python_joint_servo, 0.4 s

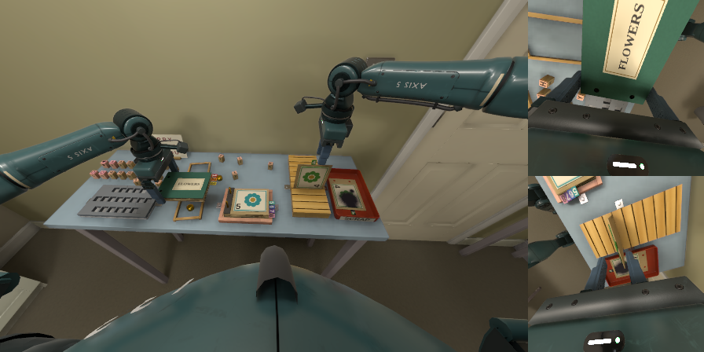R joints 107 31 -108 88 -76 80 -31, 515 -143 1045, 3 1 -100, 100 -9 3, 35. L joints 67 60 -71 99 -100 92 129, 459 322 952, -1 0 -100, -100 -3 1, 107. Torso joints 441. Base. Head 3 46. Camera 110 4 1370, 70 3 -72, 5 -100 0
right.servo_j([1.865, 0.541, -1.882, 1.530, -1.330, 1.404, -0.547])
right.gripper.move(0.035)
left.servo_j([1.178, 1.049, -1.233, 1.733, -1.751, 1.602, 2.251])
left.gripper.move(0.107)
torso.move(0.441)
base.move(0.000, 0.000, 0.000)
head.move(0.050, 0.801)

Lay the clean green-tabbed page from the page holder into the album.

right.servo_j([1.852, 0.514, -1.870, 1.499, -1.331, 1.409, -0.638])
left.servo_j([1.178, 1.050, -1.232, 1.733, -1.750, 1.602, 2.250])
left.gripper.move(0.093)
head.move(0.048, 0.800)
